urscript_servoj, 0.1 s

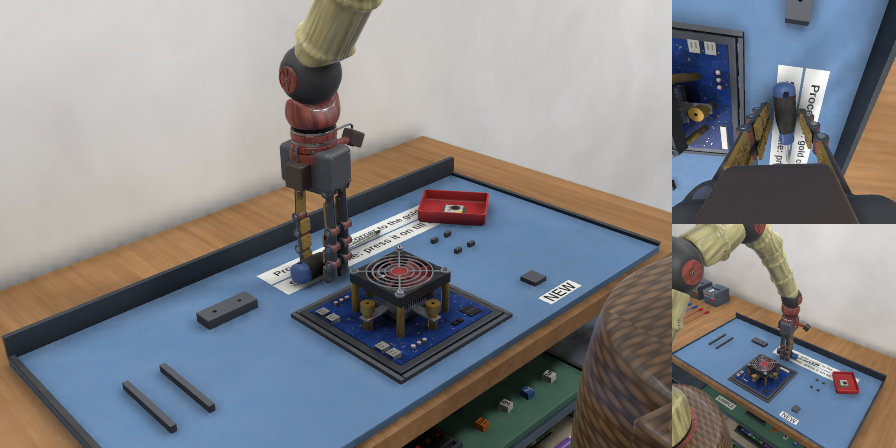R joints -15 36 29 81 0 35 -97, 638 163 34, 0 0 -100, 93 37 0, 45. Torso joints 256. Camera -304 622 596, 80 -41 -43, -48 -88 -4
servoj([-0.2590, 0.6207, 0.4990, 1.4063, 0.0066, 0.6062, -1.6975])
rq_move(169)
set_torso([0.256])

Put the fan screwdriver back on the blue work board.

servoj([-0.2582, 0.6198, 0.4985, 1.4065, 0.0085, 0.6068, -1.6995])
